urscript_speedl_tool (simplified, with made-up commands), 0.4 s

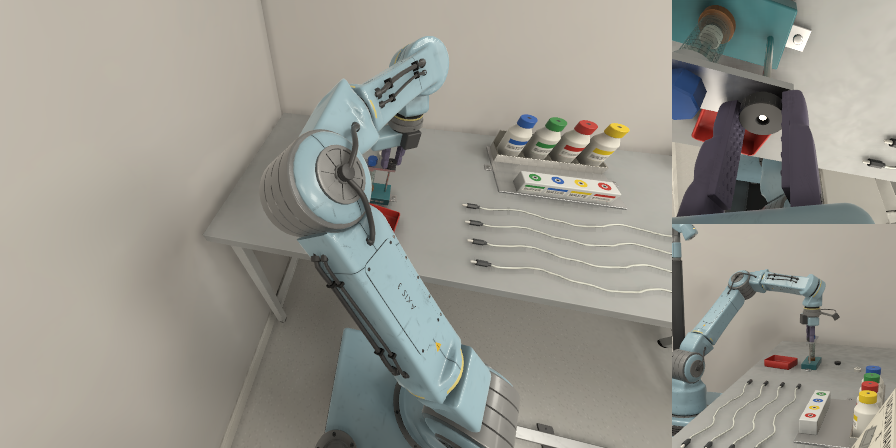R 143 367 475, 0 100 1, 95 0 33, 24. Camera 490, 0 79 61, 100 0 0

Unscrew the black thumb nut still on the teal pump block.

speedl(in_tool([0.023, -0.011, 0.002, 0.01, 0.01, -2.09]), a=5)
rq_move(198)
